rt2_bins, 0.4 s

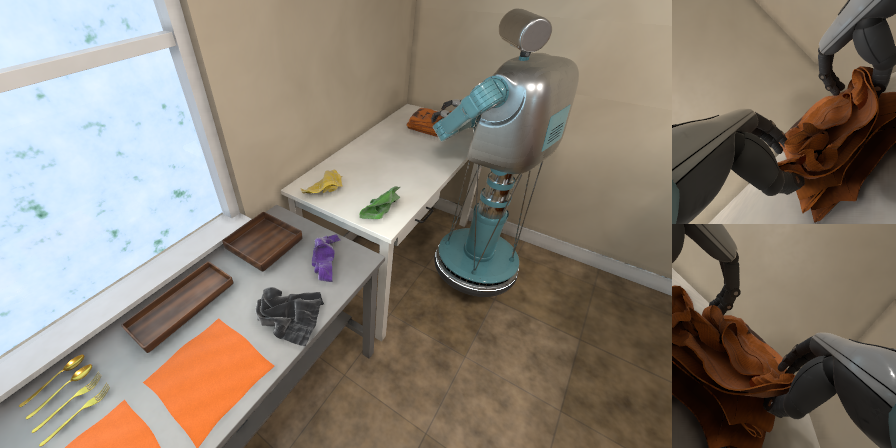R 534 -267 868, 56 23 -79, 74 29 61, 42, tips 15 19 124, 21 76 125, 4 76 125. L 488 -119 867, 61 0 -80, -80 1 -61, 43, tips 15 -18 124, 21 -76 125, 4 -76 125. Base. Camera -600 1530 1759, 60 -47 -65, -65 -76 -4

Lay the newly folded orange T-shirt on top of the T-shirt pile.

0 120 126 129 128 128 128 124 128 127 128 128 129 128 128 129 128 120 126 129 128 128 128 123 128 129 128 128 126 128 128 127 128 128 128 128
